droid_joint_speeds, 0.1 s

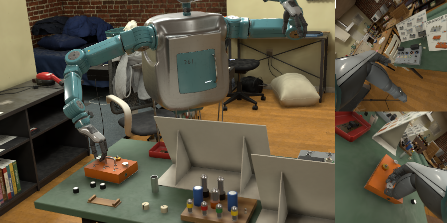R joints -52 66 28 89 115 -38 -68, 275 -546 64, -1 -1 -100, 89 46 -1, 16, tips 14 33 124, 24 62 126, 6 66 126. L joints 82 58 -28 119 76 -115 45, 415 315 491, 0 0 -100, -100 0 0, 96, tips 15 12 123, 21 -106 124, 4 -106 125. Torso joints 388. Base. Camera 1996 -954 807, -88 37 -31, 41 91 -6

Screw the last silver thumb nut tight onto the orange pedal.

[-0.66, 0.17, 0.17, 0.39, -0.62, 0.86, 1.49, 0.99, 0.000, 0.000, 0.000, 0.000, 0.000, 0.000, 0.000, 0.000, 0.000, -0.01, 0.01, 0.01, 0.00, 0.01, 0.01, 0.00, 0.00, 0.000, 0.000, 0.000, 0.000, 0.000, 0.000, 0.000, 0.000, 0.000, 0.000, 0.000, 0.000, 0.00]
